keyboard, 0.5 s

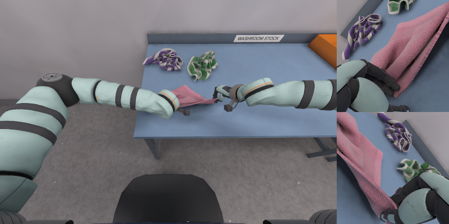R 221 423 325, -3 100 8, -32 -9 94, 0, tips 12 32 105, 18 41 105, 3 43 105. L 0 460 301, 0 100 0, 1 0 -100, 26, tips 13 -21 104, 18 -58 105, 3 -60 106. Base. Head 0 46. Camera 1274, 0 85 52, 100 0 0

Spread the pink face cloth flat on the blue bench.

R> a6 f5 L> d1 r8 x1 middle 0 2 -1
